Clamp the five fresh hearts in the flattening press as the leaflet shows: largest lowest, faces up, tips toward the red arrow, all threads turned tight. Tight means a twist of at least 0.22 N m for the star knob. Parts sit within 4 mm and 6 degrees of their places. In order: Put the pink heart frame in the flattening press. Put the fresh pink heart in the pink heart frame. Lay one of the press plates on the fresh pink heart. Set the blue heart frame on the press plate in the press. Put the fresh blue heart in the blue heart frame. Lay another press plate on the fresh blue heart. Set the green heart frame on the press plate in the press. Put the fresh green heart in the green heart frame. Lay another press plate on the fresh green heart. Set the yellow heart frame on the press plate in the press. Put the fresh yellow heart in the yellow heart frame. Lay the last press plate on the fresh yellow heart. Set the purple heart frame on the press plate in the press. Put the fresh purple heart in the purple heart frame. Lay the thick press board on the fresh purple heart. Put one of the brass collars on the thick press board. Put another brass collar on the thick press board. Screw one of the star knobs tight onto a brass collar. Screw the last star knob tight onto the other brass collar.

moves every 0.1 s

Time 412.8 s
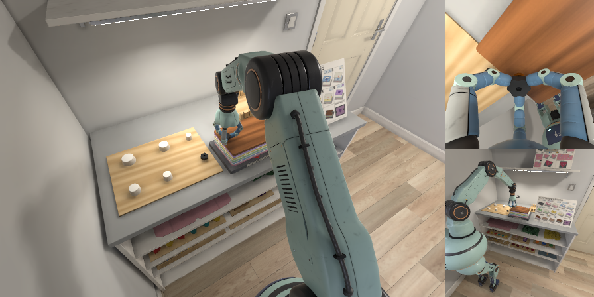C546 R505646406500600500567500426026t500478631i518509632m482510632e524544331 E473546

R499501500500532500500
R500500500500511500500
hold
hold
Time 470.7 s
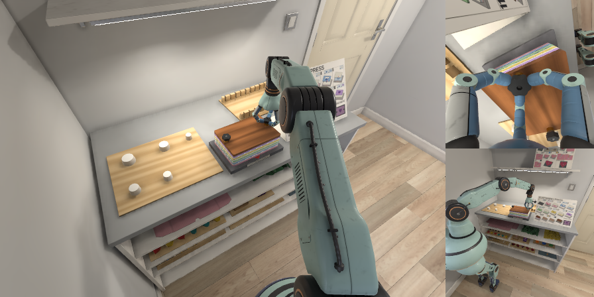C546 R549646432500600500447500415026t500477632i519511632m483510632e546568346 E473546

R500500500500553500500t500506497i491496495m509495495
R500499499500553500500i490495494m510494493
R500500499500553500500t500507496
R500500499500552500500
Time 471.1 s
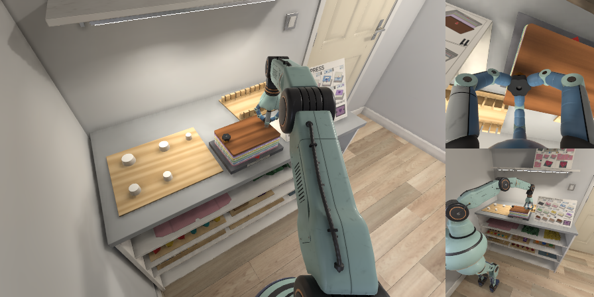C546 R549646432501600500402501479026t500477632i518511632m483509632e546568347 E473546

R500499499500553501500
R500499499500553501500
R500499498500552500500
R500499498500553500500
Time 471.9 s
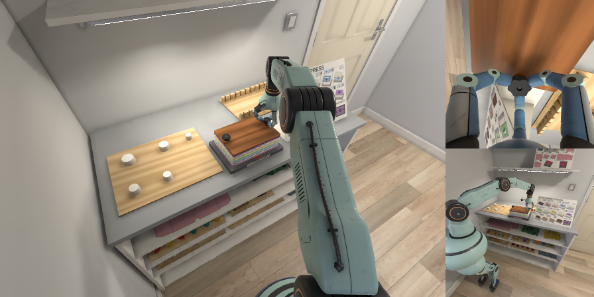C546 R550646432501600500483500599026t500478632i518511632m483510632e546568347 E473546

R498499499500552501500
R498499499500552500500
R498499499501552500500
R498499499501553500500
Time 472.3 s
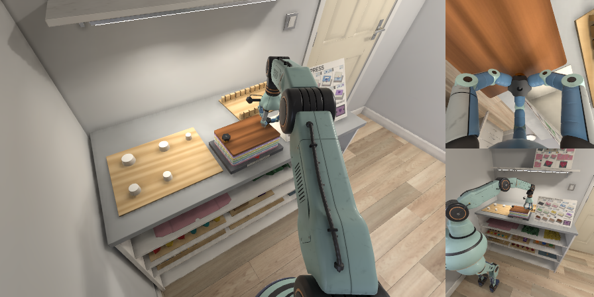C546 R550646432500600500559500581026t500478632i518511632m483510632e546568347 E473546

R498499499500553501500
R498499500500552501500
R498499500500552500500
R498499500500552500500
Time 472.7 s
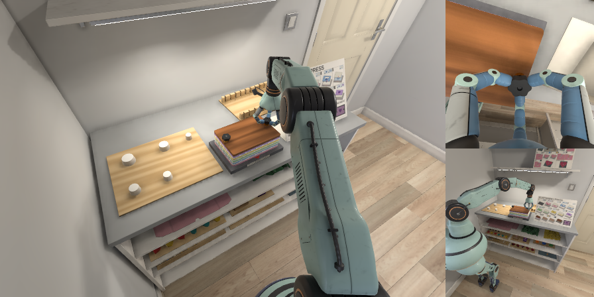C546 R550646432500600499599500514026t500478632i518511632m483510632e546568347 E473546

R498500500501553500500
R498499500501553500500
R498499501500548500500
R498499501500530500500
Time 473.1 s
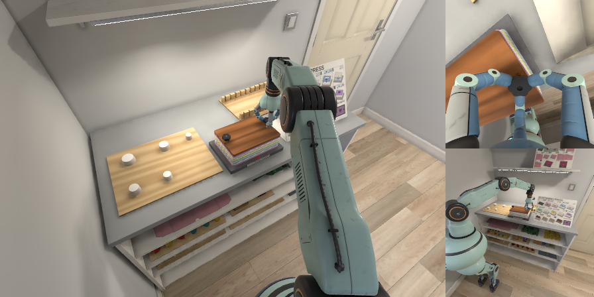C546 R550646432500600500580500440026t500478631i519511632m483510632e546568347 E473546

hold
R499499501500502500500i490494493m511495494
hold
hold
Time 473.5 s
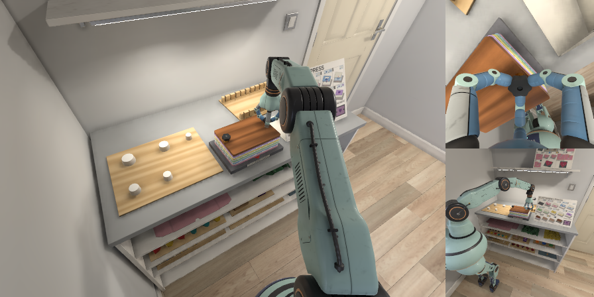C546 R550646432500600500574499432026t500478631i519511632m483510632e546568347 E473546

Rt500504498i492495496m508495496
Rt500501500i497498499m503498499
Rt500499500i501500500m499500500
Rt500497500i503501500m497502500
Rt500495499i504502499m496502499
Rt500493500i506503499m492504499
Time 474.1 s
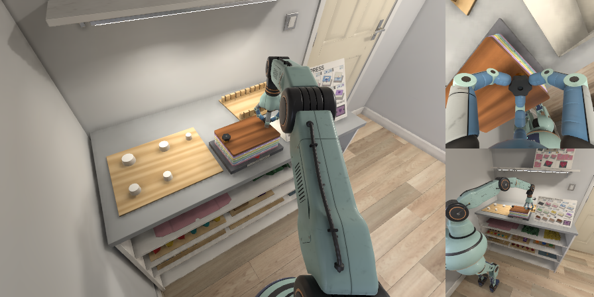C546 R549646432500600500574500433032t500475632i521513632m481512633e546568347 E473546

Ri505503500
Rt500497501i503501501
R500500500500496500500m498501501
R500500500500477500500
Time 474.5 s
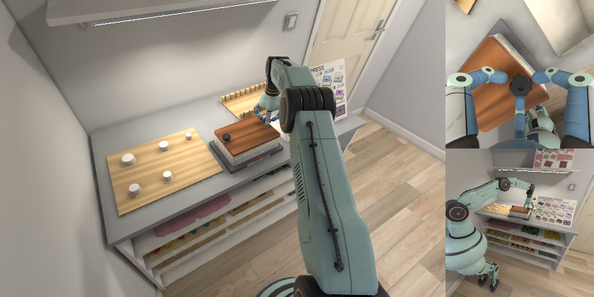C546 R549646432500600500576500434044t500470632i526515633m474515632e546568347 E473546

R500500500500458500500
R500500500500450500500
R500500500500448500500
R500500500500447500500
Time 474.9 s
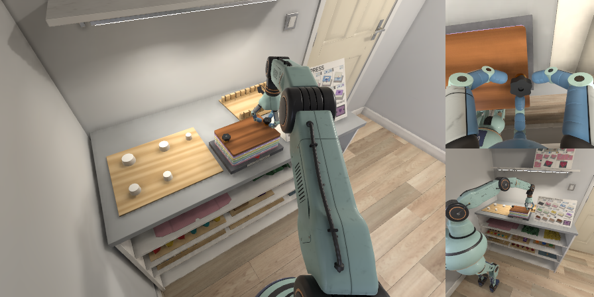C546 R549646432500600500600500500044t500470633i526515633m474515633e546568347 E473546

R500500500500447500500
R500500500500447500500
R500500500500447500500
R500500500500448500500
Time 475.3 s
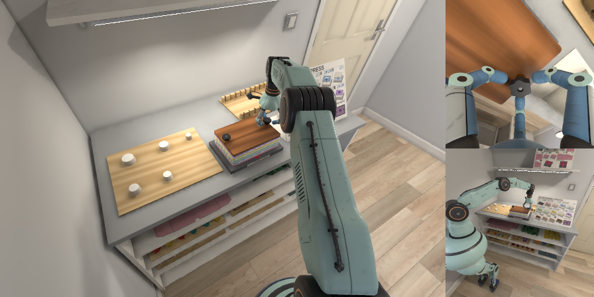C546 R549646432500600500576500565044t500470633i526515633m474515633e546568347 E473546

R500500500500448500500
R500500500500448499500
R500500500500448499500
R500500500499447500500
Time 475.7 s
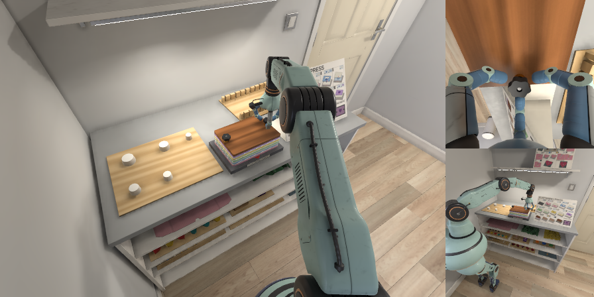C546 R549646432500600500497500600044t500470633i526515633m474515633e546568347 E473546

R500500500499447500500
R500501500500447500500
R500500500500447500500
R500500500500448500500
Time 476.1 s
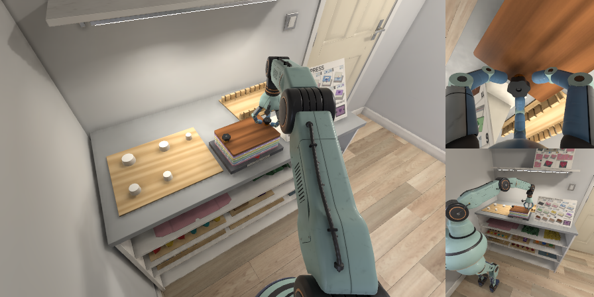C546 R549646432500600499426501567044t500470633i526515633m474515633e546569347 E473546

R500500500500447500500
R500500500500447499500
R500500500500448499500
R500500500500448500500
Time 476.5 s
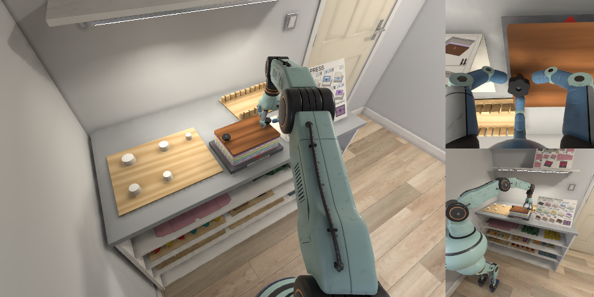C546 R549646432501600499400501492044t500470633i526515633m474515633e546569347 E473546

R500500500500448500500
R500500500500448500500
R500500500500447500500
R500500500500448500500
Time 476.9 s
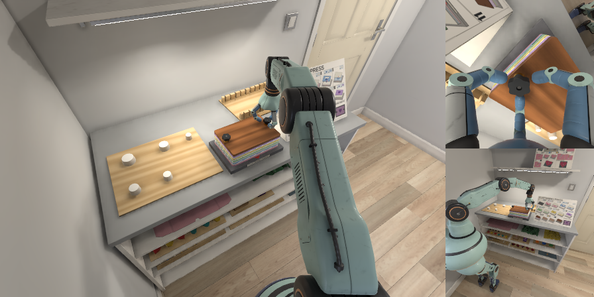C546 R549646432501600500436500423044t500470633i526515633m474515633e546568347 E473546

R500500500500452500500
R500500500500470500500
hold
R500500500500499500500
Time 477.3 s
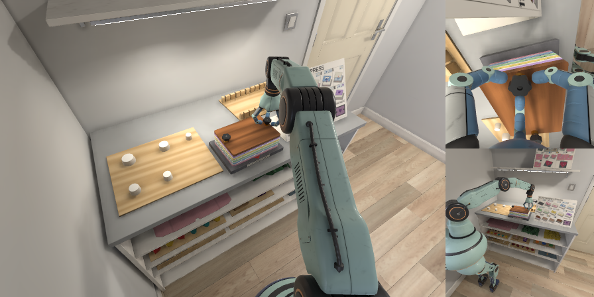C546 R549646432500600500478500402044t500470633i526515633m474515633e546568347 E473546

hold
Rt500506500i495498500m505497500
hold
Ri495498500
Rt500504500i495497500m505497500
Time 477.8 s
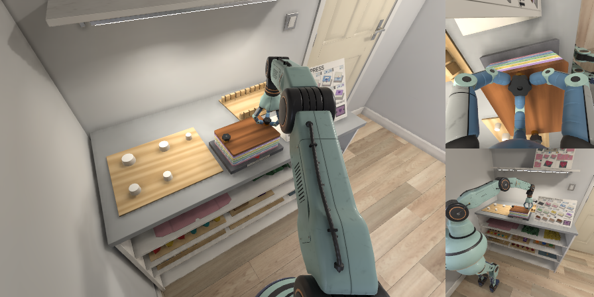C546 R549646432500600500478500403035t500475632i522513633m478513633e546568347 E473546

Ri496497500m505497500
Ri498498500
Rt500498500i500500499m505497500
Rt500500499i497498498m502498498
R500500500t500504497i492495495m506496495
Rt500506497i490494495m507495494
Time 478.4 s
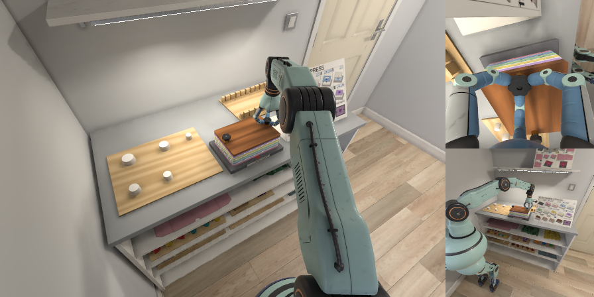C546 R549646432500600500478500403027t500477632i519511633m483510632e546568347 E473546

Ri491495495
Rm507496496
R500499500500503500500
R500499500500522500500
R500499500500542500500
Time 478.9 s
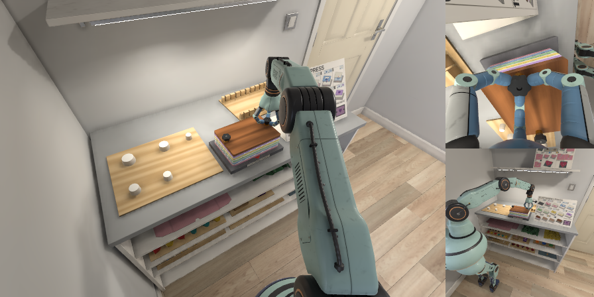C546 R549646432501600500464500407026t500478632i519511632m483510632e546568347 E473546

R500499500500551500500m508496495
R500499500500553500500t500505497i490495494m509495494
R500499500500553500500t500506497i489494494m510495494
R500499499500553500500t500507496i489494493m510494493
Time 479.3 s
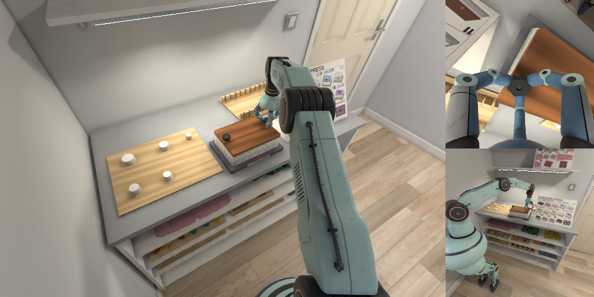C546 R549646432501600499408500460026t500477632i519511632m483510632e546569347 E473546

R500499499500552500500
R500499499500552500500
R500499499501553500500
R500499499501553500500
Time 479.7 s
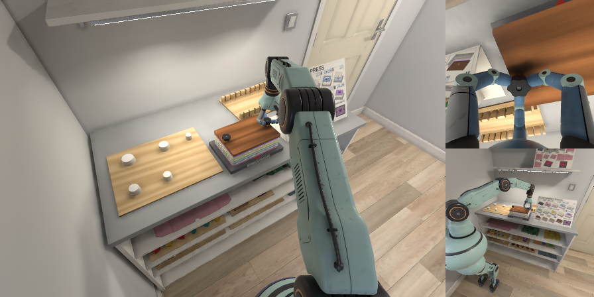C546 R549646432501600500407501538026t500478632i518511632m483509632e546569347 E473546

R500499498500553501500
R499499498500553501500
R499499498500553500500
R499499498500553500500
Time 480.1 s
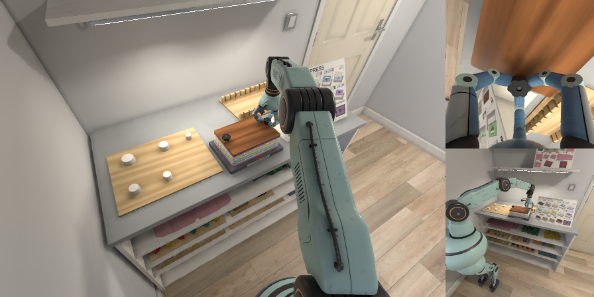C546 R550647432501600499463501593026t500478632i518511632m482510632e546569347 E473546

R499499499501553501500
R499499499501552500500
R498499499500552500500
R498499499500553501500
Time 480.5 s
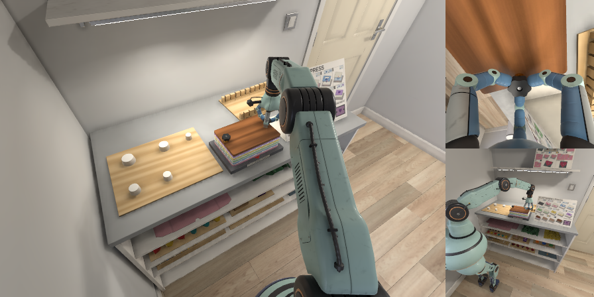C546 R550647432501600499541500591026t500478631i518511632m482510632e546569347 E473546

R498499499500553501500
R498499499500552500500
R498499499500553500500
R498499500501553500500
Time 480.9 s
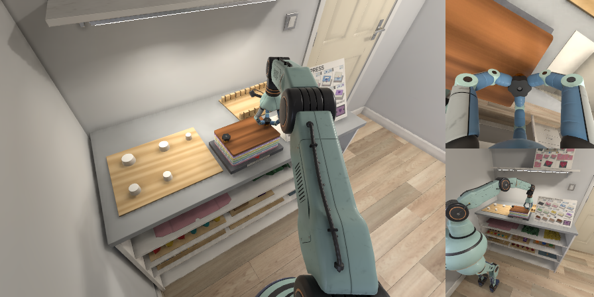C546 R550647432500600499594500533026t500478631i518511632m483510632e546568347 E473546

R498499500501552500500
R498499500500552500500
R498499500500552500500
R498499500500548500500
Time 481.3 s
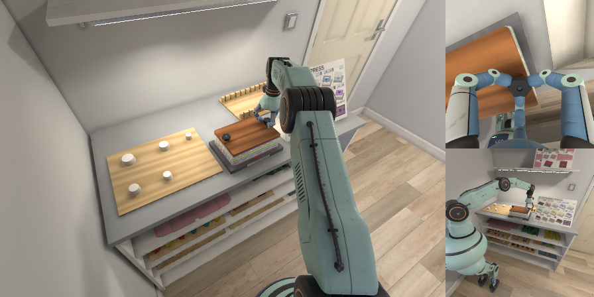C546 R550647432500600500589500455026t500478631i518511632m483510632e546568347 E473546

R498499500500530500500t500506497i489494493m511495494
hold
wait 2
Rt500503499i494497497m505497497
Rt500499500i499500500m501500500
